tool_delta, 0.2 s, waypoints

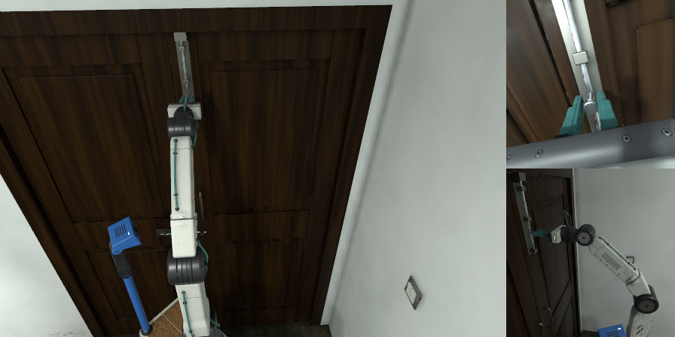R -248 550 1171, -7 1 100, 100 0 7, 21. Camera 2318, 0 60 80, 100 0 0

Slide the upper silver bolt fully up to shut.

R514500499500500500479
